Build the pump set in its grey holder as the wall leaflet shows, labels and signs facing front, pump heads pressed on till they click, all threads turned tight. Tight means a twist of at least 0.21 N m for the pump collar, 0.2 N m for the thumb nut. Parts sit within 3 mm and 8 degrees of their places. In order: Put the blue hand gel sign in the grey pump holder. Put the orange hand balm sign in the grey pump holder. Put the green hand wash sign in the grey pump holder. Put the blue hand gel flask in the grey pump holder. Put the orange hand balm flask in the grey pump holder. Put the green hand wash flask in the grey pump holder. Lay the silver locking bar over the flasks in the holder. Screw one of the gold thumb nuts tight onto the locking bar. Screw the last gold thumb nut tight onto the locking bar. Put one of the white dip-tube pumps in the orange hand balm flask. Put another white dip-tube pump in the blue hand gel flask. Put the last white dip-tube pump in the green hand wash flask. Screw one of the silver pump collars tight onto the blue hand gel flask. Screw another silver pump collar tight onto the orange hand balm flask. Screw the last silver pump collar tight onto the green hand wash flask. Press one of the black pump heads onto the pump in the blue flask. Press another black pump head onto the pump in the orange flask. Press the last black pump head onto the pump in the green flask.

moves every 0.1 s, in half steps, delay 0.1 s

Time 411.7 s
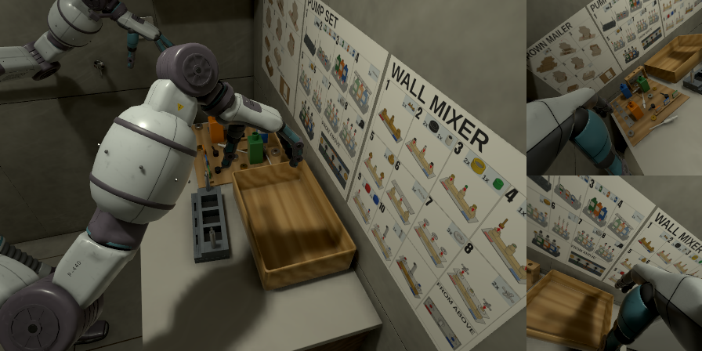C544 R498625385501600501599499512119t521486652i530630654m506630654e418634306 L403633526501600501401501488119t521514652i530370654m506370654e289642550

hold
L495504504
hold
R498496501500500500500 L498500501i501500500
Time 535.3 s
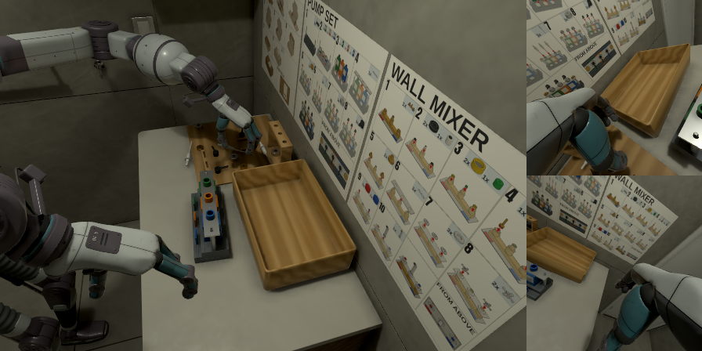C544 R452626315501600501599499512119t521486652i530630654m506630654e366636237 L482672464501600500404501528062t522484653i533402655m509402655e361616537

L514542546501510497500t500496500i500505500m500504500e490510506
L510556535500508500500t500496500i500505500m500505500e492520501
L509560522t500496500i500504500m500504500e497522497
L505564513t500496500i500504500m500505500e499522496
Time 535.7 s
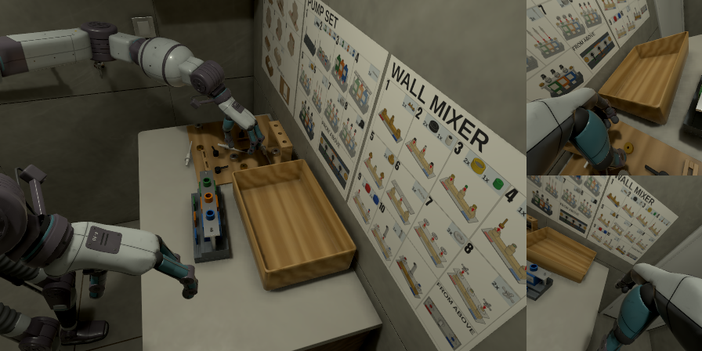C544 R452626315501600501599499512119t521486652i530630654m506630654e366636237 L485682471501600500406501534051t522479653i533408655m509408655e360619537

L501562504t500496500i500504500m500504500
L501550502501500497500t500496500i500505500m500505500
L500534500t500496500i500504500m500504500
L498526501t500496500
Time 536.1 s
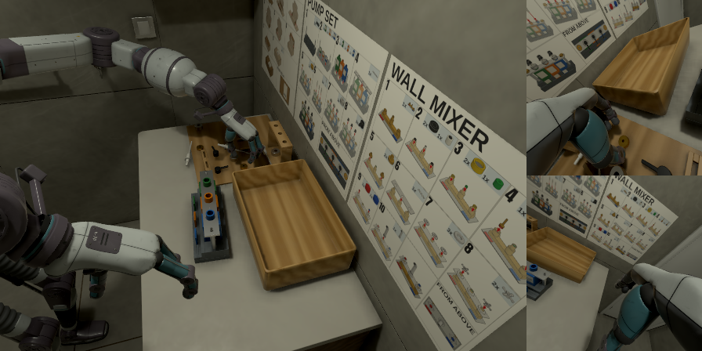C544 R452626315501600501599499512119t521486652i530630654m506630654e366636237 L485692472502600500406501534043t522475653i533412655m509412655e360622537

L500512500500500500500t500495500
Lt500498500i500501500m500501500
Lt500495499i500503499m500503499
Lt499500500i500501500m500500499
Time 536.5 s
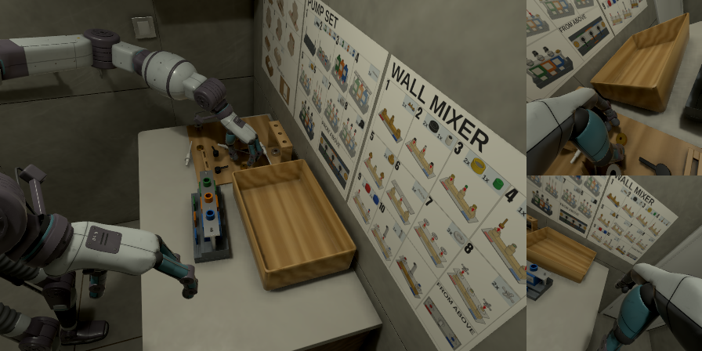C544 R452626315501600501599499512119t521486652i530630654m506630654e366636237 L485695472502600500406501534035t521470653i533415654m509415654e360624536

Lt499499500i500499500m500499500
hold
Li500499500
hold
L500502500
L499510498
L499520498501502502500
L501524497
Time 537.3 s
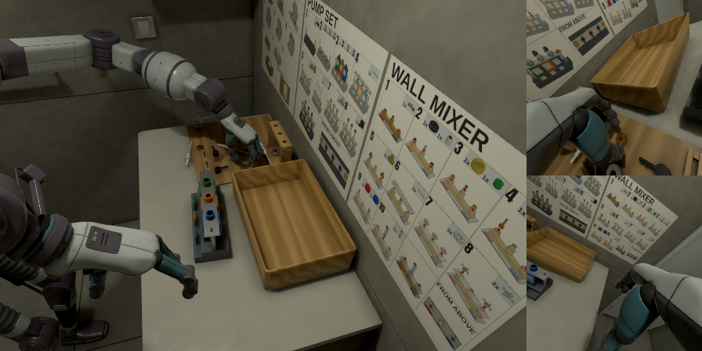C544 R452626315501600501599499512119t521486652i530630654m506630654e366636237 L485695472502600500406501534035t521470653i533414654m509414654e360624536

L502524499
L500522500
L500518500
L500510500
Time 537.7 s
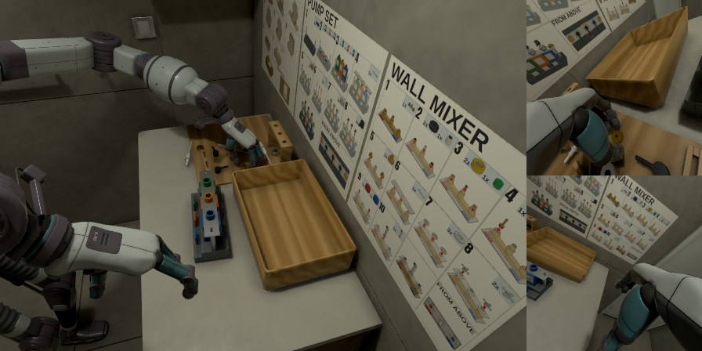C544 R452626315501600501599499512119t521486652i530630654m506630654e366636237 L485701472501600500406500535035t521470653i533414654m509414654e360627535

hold
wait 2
Lt500496500i500503500m500503500
Lt500495500i500504500m500505500
Lt500495500i500504500
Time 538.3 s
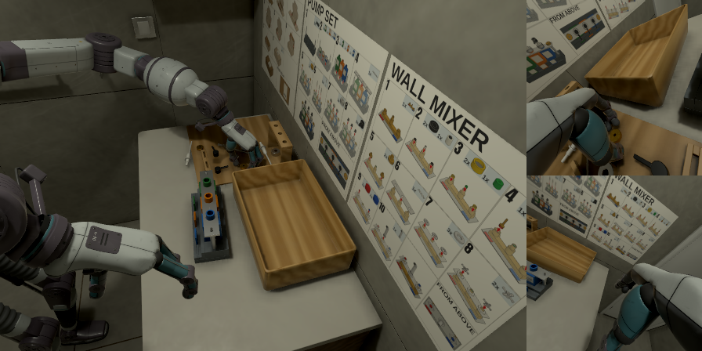C544 R452626315501600501599499512119t521486652i530630654m506630654e366636237 L485702471501600500406501535032t521468653i533416654m509416654e360627535

Lt500496500i500505500m500505500
Lt500496500i500504500m500505500
Lt500496500i500505500m500505500
Lt500496500i500505500m500505500
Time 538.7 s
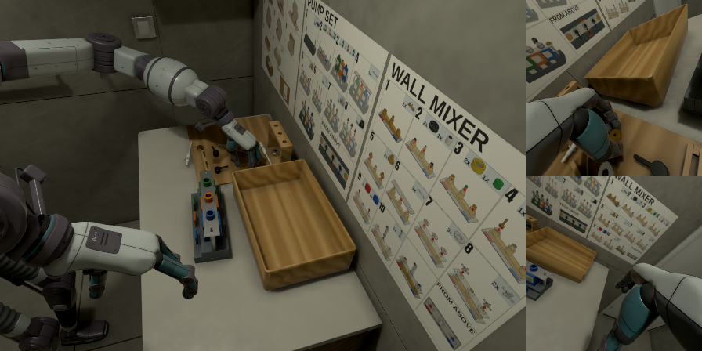C544 R452626315501600501599499512119t521486652i530630654m506630654e366636237 L485702472501600500406501535021t521463653i533421655m509422654e360627535

Lt500501500i500505500m500499500
Lt500496499i500501499m500502499
Lt501491497i499502498m500504498
Li499501499
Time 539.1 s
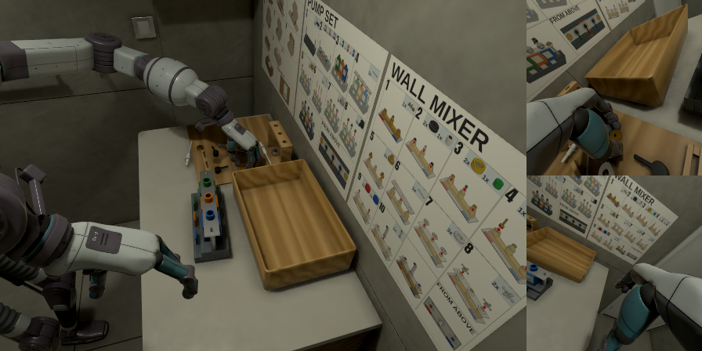C544 R452626315501600501599499512119t521486652i530630654m506630654e366636237 L485701471501600500406501535020t521463653i534423655m509423655e360627535

Li500503500
Li500504499
hold
hold
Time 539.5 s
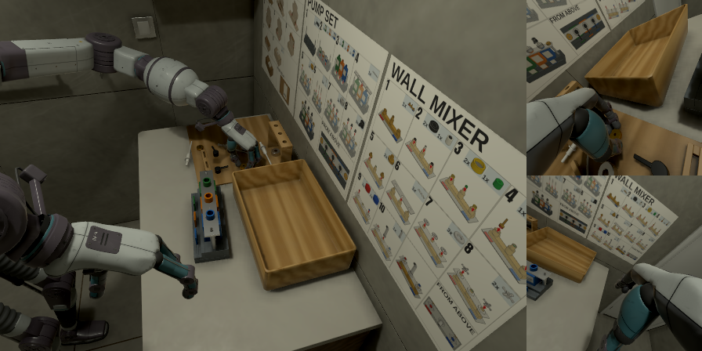C544 R452626315501600501599499512119t521486652i530630654m506630654e366636237 L485701472501600500406501535018t522461653i534422655m509423654e360627535

L500486500
L500468500
L500442500e501468508
L499426496e501464508
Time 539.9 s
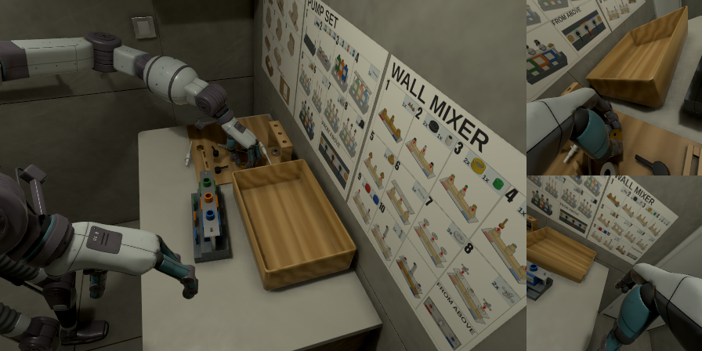C544 R452626315501600501599499512119t521486652i530630654m506630654e366636237 L485699472501600500406501535018t522461653i534423654m509423654e360626536

L498408486501498502500t500491498i499504499m500505498e504464505
L494406468501496502500e509468501
L489418442501492502500t500490498i499505499e517472495
L485438420501488502500t500489498e525480488
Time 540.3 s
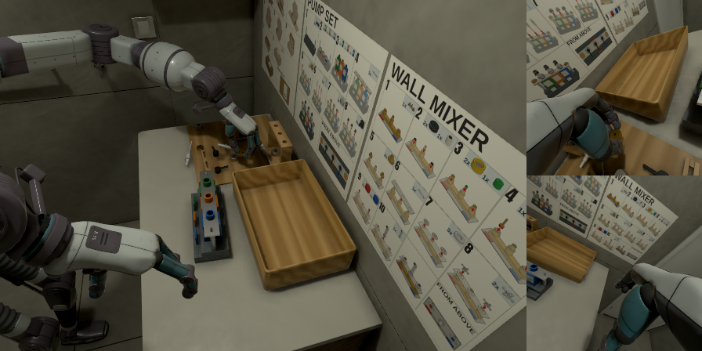C544 R452626315501600501599499512119t521486652i530630654m506630654e366636237 L484679468501600501405500533018t522461653i534423654m509423654e362617537

L483460403501486502500e534492478
L482472395500484500500t501489497m499506498e539498469
L481482393501482502500e545502462
L480484392501482502500e552502458
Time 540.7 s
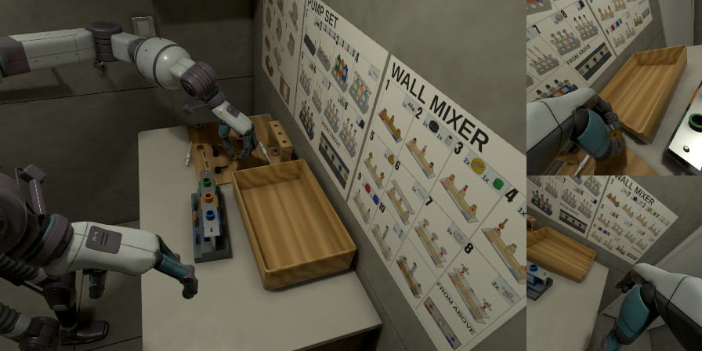C544 R452626315501600501599499512119t521486652i530630654m506630654e366636237 L481671448500600501402500522018t522461653i534423655m509423654e370616531

L481482393500484500500e554502452
L481482393502484499500e554502448
L481478393502484499500e558500440
L480484392501484502500e560502435
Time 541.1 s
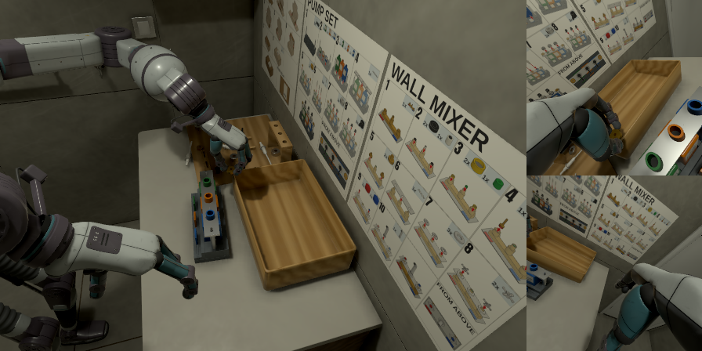C544 R452626315501600501599499512119t521486652i530630654m506630654e366636237 L477668429501600501401501511018t522461653i534423655m509423654e378617523

L481484393501484502500e560502429
L481482393501484502500e560498424
L481482393502484499500e560496418
L479484394503484501500e557498412
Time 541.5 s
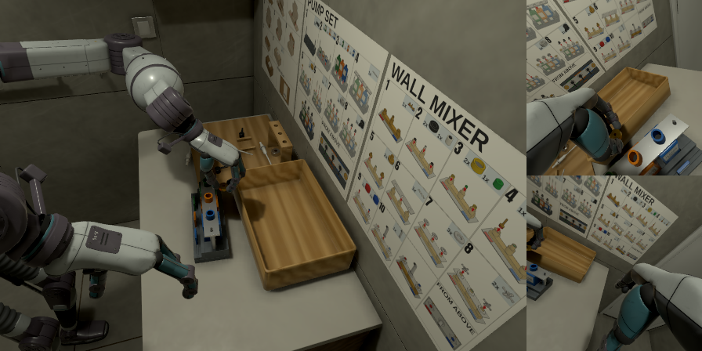C544 R452626315501600501599499512119t521486652i530630654m506630654e366636237 L473663404500600500400500498018t522461653i534423655m509423654e393617505

L482480395502484499500e554494409
L482486402500484500500e548496410
L486512422501488502500e535508427
L492530447500492500500
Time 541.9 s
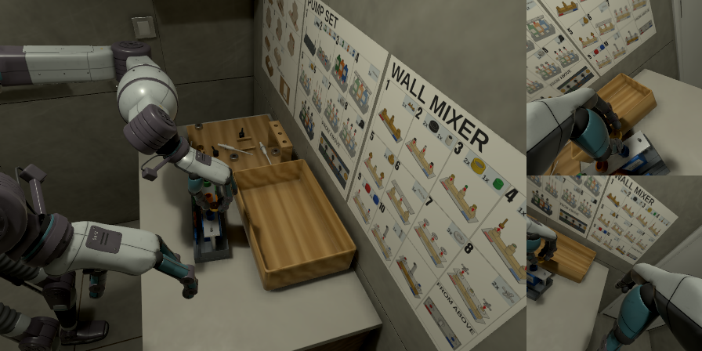C544 R452626315501600501599499512119t521486652i530630654m506630654e366636237 L469660385500600501401500487018t522461653i534423655m509423654e401616491

L497538475
L498532494500498500500
L499518503
hold
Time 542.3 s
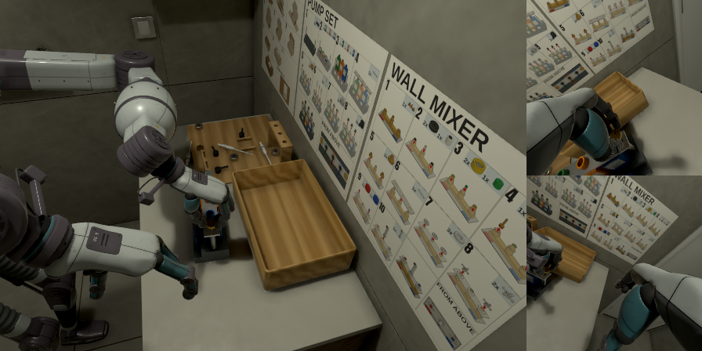C544 R452626315501600501599499512119t521486652i530630654m506630654e366636237 L468667378500600501401500483018t522461653i534423655m509423654e404620484

hold
hold
hold
hold
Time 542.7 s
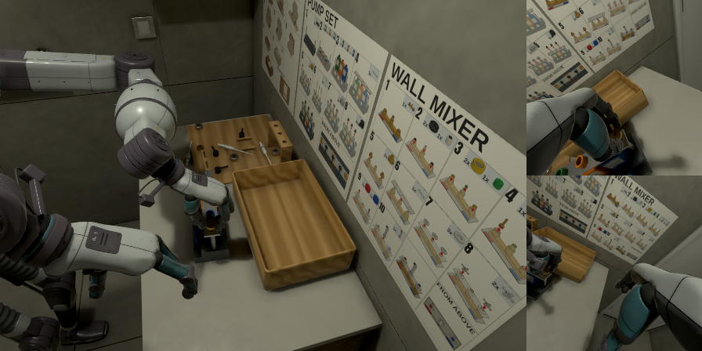C544 R452626315501600501599499512119t521486652i530630654m506630654e366636237 L468668378500600501401500483018t522461653i534423655m509423654e404621484

hold
L500500500497500499500
L499502503494500500500t500490497i499506498m500505498
L497504503494498500500
L500506504494498500500
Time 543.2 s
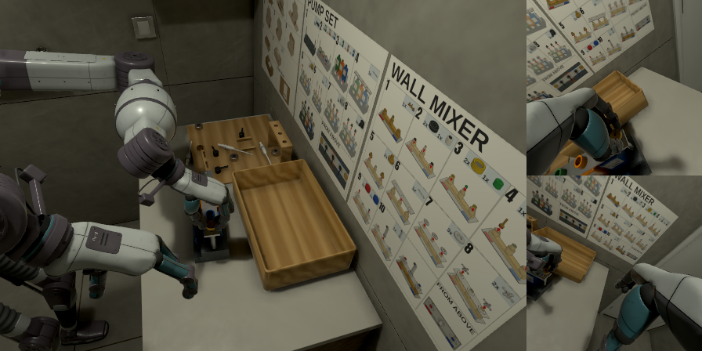C544 R452626315501600501599499512119t521486652i530630654m506630654e366636237 L468668378500600498401499483018t522461653i534423654m509423654e403622486

L501506502
L501508502
L499510498
L499512498
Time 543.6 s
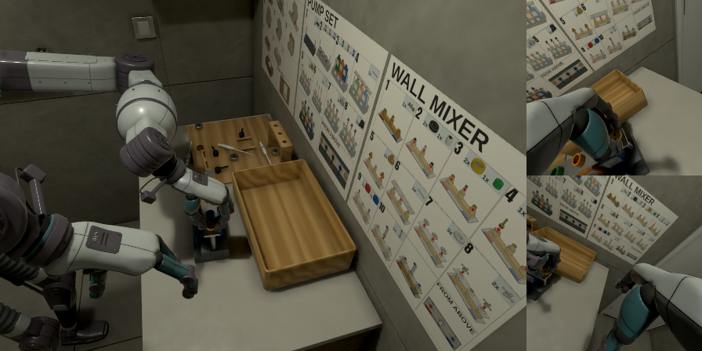C544 R452626315501600501599499512119t521486652i530630654m506630654e366636237 L468670379500600496402499483018t521461653i534423654m509423654e402624487

L500508500
L500504500
hold
hold
L500500500504500500500
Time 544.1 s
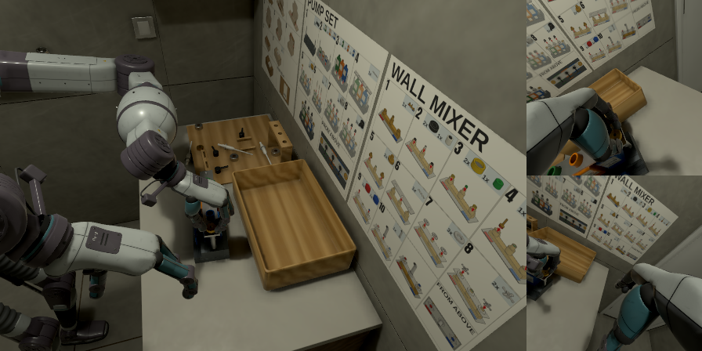C544 R452626315501600501599499512119t521486652i530630654m506630654e366636237 L468671379500600496402499483018t521461653i534423654m509424654e402624487

L500500500508500499500
hold
hold
hold
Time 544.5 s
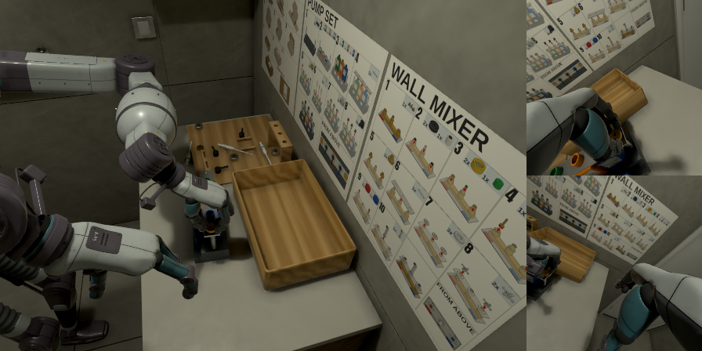C544 R452626315501600501599499512119t521486652i530630654m506630654e366636237 L468671379500600500402500483018t521461653i534423654m509424654e403623485

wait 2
L500500500500536500500e489486530
L500500500500572500500
L501500502497590499500t500490498i499504499e469484568
L501500502496590500500t500489497
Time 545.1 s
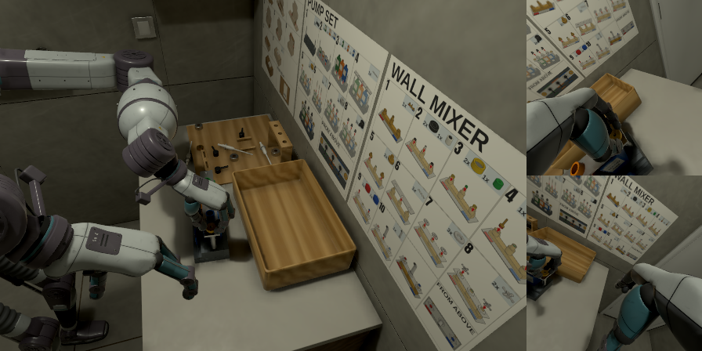C544 R452626315501600501599499512119t521486652i530630654m506630654e366636237 L468671379500600501401500514018t521462653i533423654m509424654e399621494

L501498502496588500500
L503498501496582500500t500490498e486474534
L502498499496534500500t500496499i500502499m500502499e493488516
L502498499498472501500t500501500i501500500m500499500
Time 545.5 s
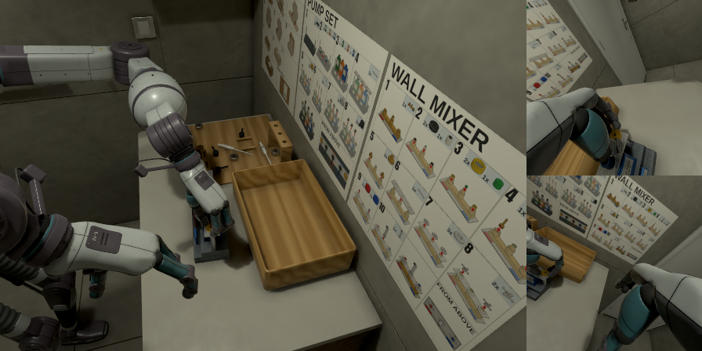C544 R452626315501600501599499512119t521486652i530630654m506630654e366636237 L468671379501600501425500567018t522462653i533423654m509424654e396617500

L499502498499430503500i500499500
L499502498501410502500t500501500m500499500
L499504496502400499500i499499500m500499500
L500502496504392499500t501502500i499498500m500498500e538514413
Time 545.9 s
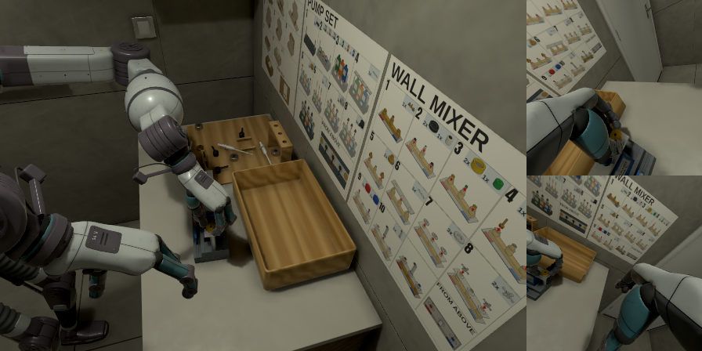C544 R452626315501600501599499512119t521486652i530630654m506630654e366636237 L468671379499600499405499531021t521463653i534421655m509422654e398620496

L500500496504388500500t500499500i500499500m500501500
L502498495504384500500t500499500m500504500e541518382
L500500494504386500500t500499500e540502380
L500498496506448500500m500505500e530444445
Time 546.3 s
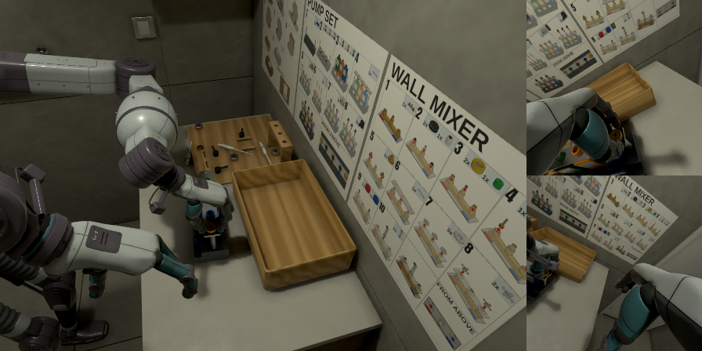C544 R452626315501600501599499512119t521486652i530630654m506630654e366636237 L468671379500600497416498446022t521464653i533420655m509423655e407624472

L499498498506538498500t501495499i500501500m500501499e505422533
L499496503502596499500t501491498i500503499m500504498e478454589
L495498504498610501500t501489498i500504499
L500498504496608500500t500490498m500505498e459494601
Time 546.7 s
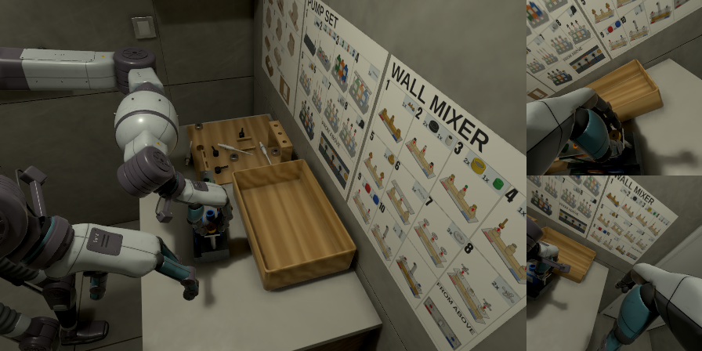C544 R452626314501600501599499512119t521486652i530630654m506630654e366636237 L468671378500600501408500461021t522463653i534421654m509423655e407615479

L501498502496606500500t499490497i499504499m500507497
L503496501496600500500t498490497e465488574
L503496501496590500500t498489497i499504499m499508497
L503494503494582500500e481488538
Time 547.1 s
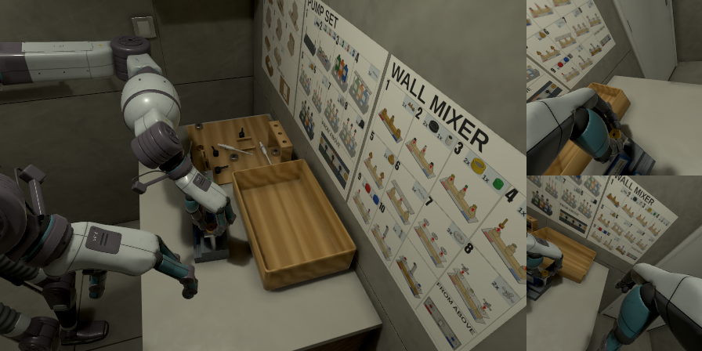C544 R452626315501600501599499512119t521486652i530630654m506630654e366636237 L468672379500600502409499541018t523461653i533423654m509423655e398612498

L503494501493552499500t499494499i500502500m500504499e486506523
L503496501496492500500t500499500i500501500m501500500
L500498500498444501500t500501500i500500499m501499500
L499498498501418502500i500499500m500499500
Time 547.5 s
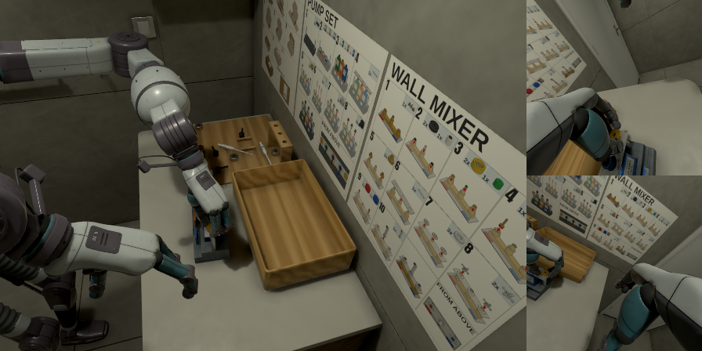C544 R452626315501600501599499512119t521486652i530630654m506630654e366636237 L468672379500600500421500562019t523462654i534422654m509423655e397613500

L499502498503408501500t500501500m500499500
L499504496504400500500i500498500m500499499
L500502496504392500500t500503499i499497499m500497499e540516406
L500500496504386500500t499496500i500502501m500504500
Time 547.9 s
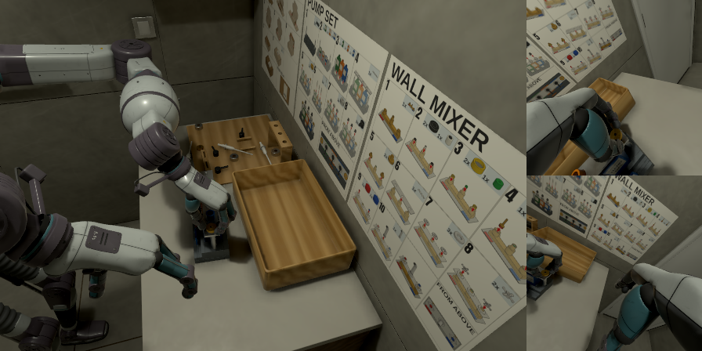C544 R452626315501600501599499512119t521486652i530630654m506630654e366636237 L468671379499600499400499494023t523464654i534420654m510421655e403617486

L500500496504384500500t499494500i500502501e541506382
L498504494506410500500t499500500e537460405
L501498497506490500500i500504500m499501500e516428481
L500498500504566499500i500506500m499501499
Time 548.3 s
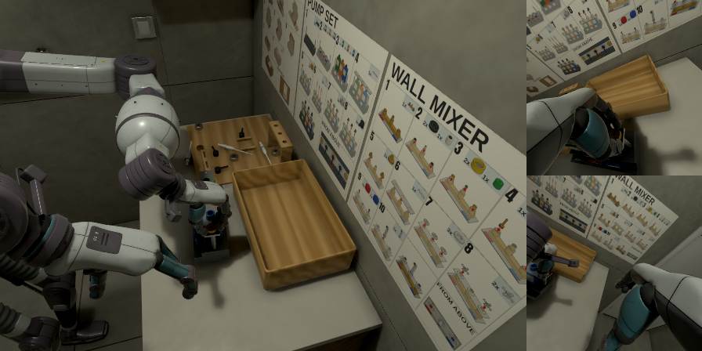C544 R452626314501600501599499512119t521486652i530630654m506630654e366636237 L468671378501600499426499433021t521463654i534422655m510422656e409612472

L498500505500606500500i500506500
L496500506498614501500i500507500
L499496503496610500500t500495499i499503499m500503499
L497498499496604500500t501491498i499506497m500505498e461492585
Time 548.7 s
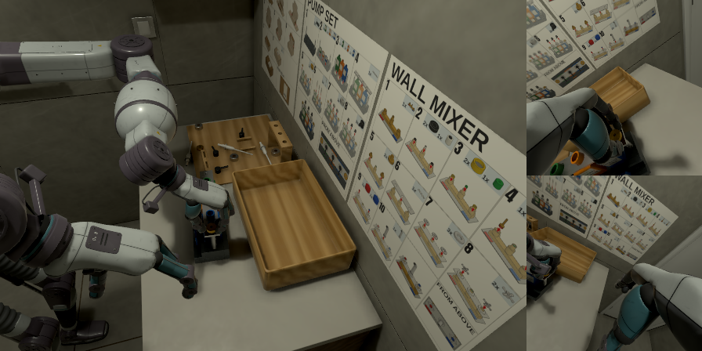C544 R452626315501600501599499512119t521486652i530630654m506630654e366636237 L468671379500600501401500488021t521465653i534424656m509423655e405609486

L497498499496594500500t501487497i498508496m500507497
L498496501496584500500m500506498
L500496500494576500500t501490498i499507498e484494530
L500496500494532502500t500496499i499503499m500502499e491508515
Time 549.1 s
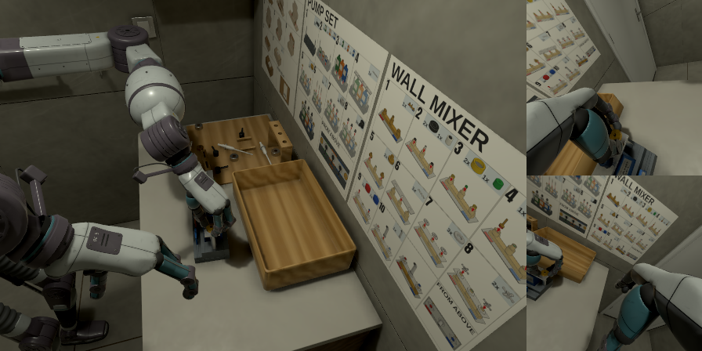C544 R452626315501600501599499512119t521486652i530630654m506630654e366636237 L468672379500600502419499558017t521462653i534424655m509425654e398607500

L498498501496472501500t500501500i500499500m500499500
L497498499498432501500
L497500497500414500500t500501500m500499500
L499502496503406501500t500501500i500499500
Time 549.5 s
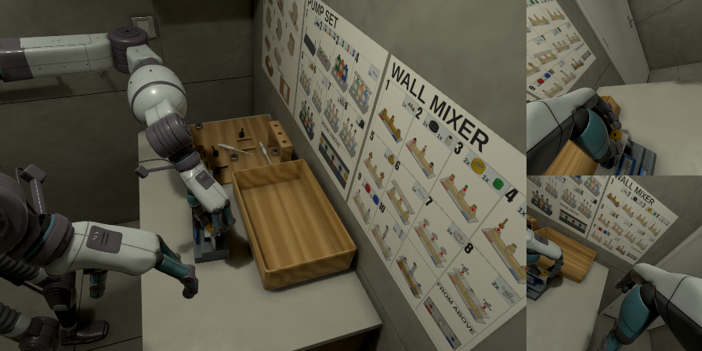C544 R452626315501600501599499512119t521486652i530630654m506630654e366636237 L468671379500600500412500547020t521463653i534423655m509423655e398609499

L501502497504396500500t500503500i500498500m500499499e539510420
L501502497504390500500t500504500i500496500m500497499
L500502496504386500500t501496500i499503499m500501500e542516386
L499502496505384502500i499503499m500499500e539508378
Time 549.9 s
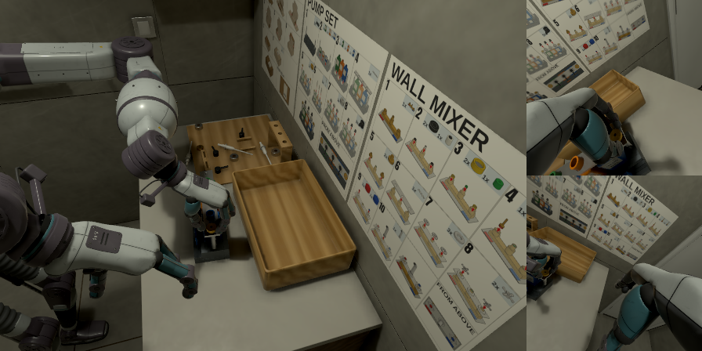C544 R452626315501600501599499512119t521486652i530630654m506630654e366636237 L468671379500600498405499469026t521466653i534420655m509420654e407614480

L499498496506432500500i499502499m500499500
L499498498506520498500t501499500i500501500m500501500e501478508
L500500504502586499500t501496499i500504499m500504499
L499498507500612500500t501491498i499506499m500506499e465472607
